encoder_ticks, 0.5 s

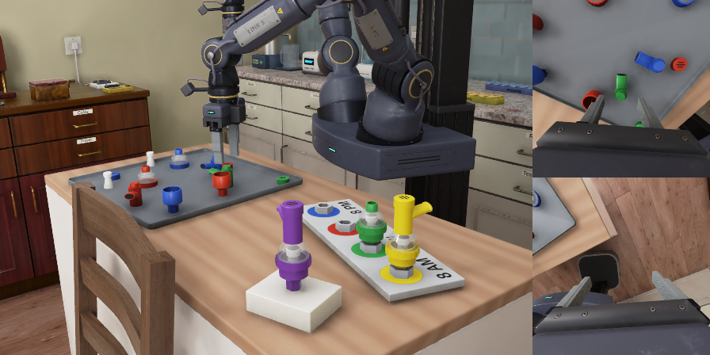R joints 11 -1 9 109 -21 73 4, 351 -295 236, 0 0 -100, 0 -100 0, 110. L joints 19 40 34 99 -48 61 -2, 479 186 79, 0 0 -100, -65 -76 0, 59. Torso joints 534. Base. Camera 707 1430 421, -24 -92 -30, -97 26 -3
2176,2033,2151,3289,1811,2873,2096,110,2264,2501,2432,3175,1498,2738,2029,59,534,0,0,2048

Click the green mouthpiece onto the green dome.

2176,2033,2151,3289,1811,2873,2096,110,2268,2500,2431,3175,1499,2738,2025,39,534,0,0,2048
